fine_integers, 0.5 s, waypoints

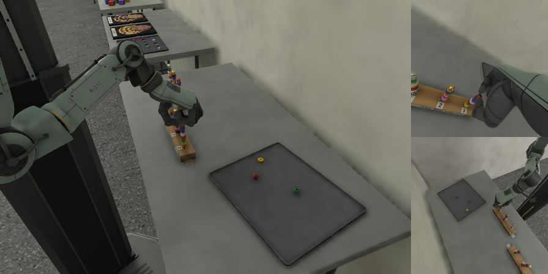R 80 346 110, 0 -1 -100, 64 77 -1, 5, tips 22 39 128, 24 73 130, 8 52 86, -13 48 76. Base. Camera 635 -65 594, -59 53 -61, 69 73 -3
8018,34611,11048,10722,29500,-109,490,2160,3888,12832,2447,7339,13012,787,5237,8553,-1332,4806,7641,0,0,0

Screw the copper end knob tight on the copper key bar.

7992,34674,11076,10065,29757,20,343,2261,3886,12845,2430,6961,13014,787,5247,9012,-1334,4801,7996,-15,0,6
